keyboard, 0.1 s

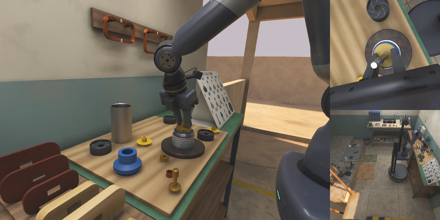R 71 176 532, 29 91 29, 72 0 -69, 28. Base. Camera 281, 1 25 97, 100 -4 0

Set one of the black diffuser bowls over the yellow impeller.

> r10
